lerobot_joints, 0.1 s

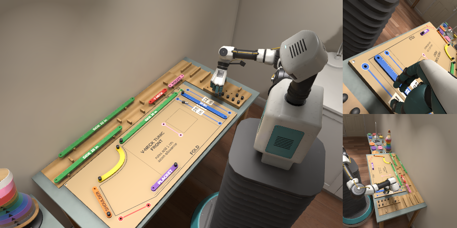R joints -7 69 93 108 -83 -92, 308 -448 79, -1 4 -100, 1 100 4, 21, tips 15 29 124, 23 65 126, 6 65 126, -10 40 66, -21 39 59. Torso joints 405. Base. Camera 132 778 1248, 24 -62 -75, -93 -36 0
{"j1.pos": -7.5, "j2.pos": 69.4, "j3.pos": 92.6, "j4.pos": 108.4, "j5.pos": -82.9, "j6.pos": -91.9, "grip.pos": 21, "thumb_x.pos": 14.5, "thumb_y.pos": 29.2, "thumb_z.pos": 124.2, "index_x.pos": 23.4, "index_y.pos": 64.8, "index_z.pos": 125.8, "middle_x.pos": 6.0, "middle_y.pos": 64.7, "middle_z.pos": 125.6, "ring_x.pos": -9.7, "ring_y.pos": 39.8, "ring_z.pos": 65.8, "little_x.pos": -21.1, "little_y.pos": 38.7, "little_z.pos": 59.2, "t1.pos": 404.8, "forward.pos": 0.0, "left.pos": 0.0, "turn_left.pos": 0.0}

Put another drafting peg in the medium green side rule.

{"j1.pos": -7.6, "j2.pos": 69.5, "j3.pos": 92.8, "j4.pos": 108.4, "j5.pos": -82.8, "j6.pos": -91.7, "grip.pos": 22, "thumb_x.pos": 14.6, "thumb_y.pos": 29.7, "thumb_z.pos": 124.2, "index_x.pos": 23.4, "index_y.pos": 64.6, "index_z.pos": 125.7, "middle_x.pos": 6.0, "middle_y.pos": 64.7, "middle_z.pos": 125.6, "ring_x.pos": -9.8, "ring_y.pos": 39.8, "ring_z.pos": 65.8, "little_x.pos": -20.8, "little_y.pos": 38.6, "little_z.pos": 59.2, "t1.pos": 404.8, "forward.pos": -10.3, "left.pos": -25.0, "turn_left.pos": 0.8}
